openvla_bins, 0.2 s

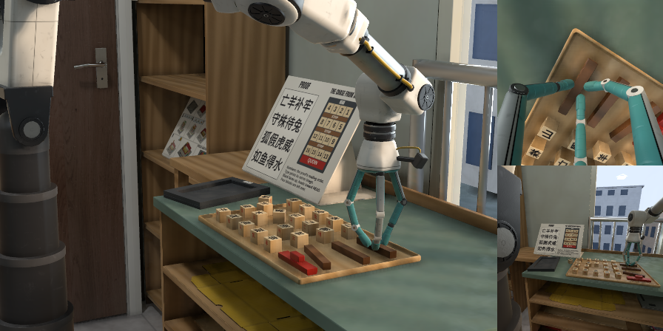R 244 148 1463, 0 98 22, -88 10 -46, 17, tips 0 -17 200, 10 8 199, -12 8 198. Base. Camera 1267, 0 -98 -22

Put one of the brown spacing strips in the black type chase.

128 113 124 128 128 128 0 128 128 128 128 128 128 128 128 128 128 128 128
